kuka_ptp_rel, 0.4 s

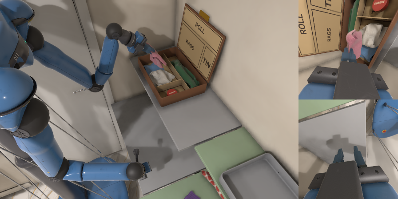R joints 20 -15 101 24 -78 69, 384 -232 122, 28 33 -90, -96 10 -26, 35. L joints -9 27 131 -5 -109 -87, 596 154 568, 75 -3 -66, -66 2 -75, 4. Torso joints 839. Base. Camera 303 -669 1196, 20 63 -75, 93 -36 -5

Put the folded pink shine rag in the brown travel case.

R: PTP_REL {A1 0.08, A2 0.02, A3 -0.03, A4 0.03, A5 -0.02, A6 -0.08}
L: PTP_REL {A1 5.66, A2 1.49, A3 -4.88, A4 3.29, A5 0.45, A6 -1.30}
L: GRIP(0.4)
